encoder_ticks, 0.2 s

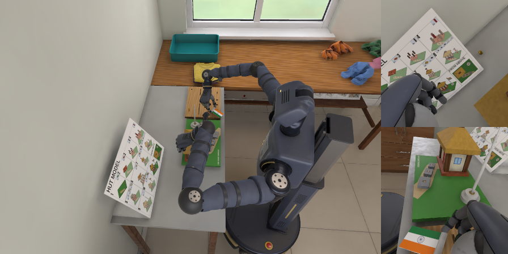R joints 87 61 -104 71 138 -84 -68, 470 -350 47, -44 10 -89, 22 98 0, 27, tips 15 15 124, 15 70 125, 7 44 64, -10 41 57, -22 41 52. L joints 105 37 -88 122 68 -94 92, 484 98 208, 0 0 -100, -99 -13 0, 27, tips 14 -17 124, 15 -76 126, 6 -43 74, -10 -40 66, -21 -40 59. Torso joints 574. Base. Camera 201 717 1187, 24 -59 -77, -94 -33 -4
3037,2739,863,2851,3622,1090,1279,27,15,15,124,15,70,125,7,44,64,-10,41,57,-22,41,52,3238,2467,1042,3442,2824,977,3090,27,14,-17,124,15,-76,126,6,-43,74,-10,-40,66,-21,-40,59,574,0,0,2048

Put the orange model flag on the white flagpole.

3079,2759,869,2893,3587,1114,1259,12,16,20,123,16,66,124,7,44,67,-10,42,59,-21,41,53,3239,2467,1043,3440,2826,977,3089,28,15,-17,124,15,-76,126,6,-43,75,-10,-40,66,-21,-40,59,573,0,0,2048
